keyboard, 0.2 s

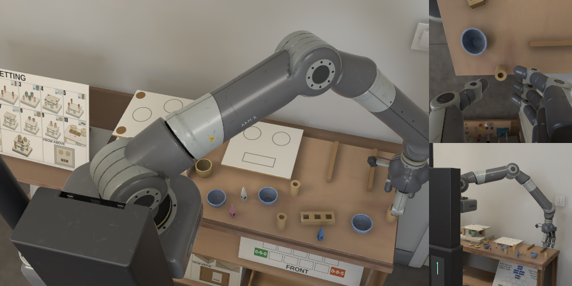R 414 1186 745, 0 100 0, 38 0 93, 44, tips 0 -35 176, 30 32 178, 0 32 178, -30 33 178. Camera 1302, -6 77 63, 100 7 0

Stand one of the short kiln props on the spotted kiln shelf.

> f10
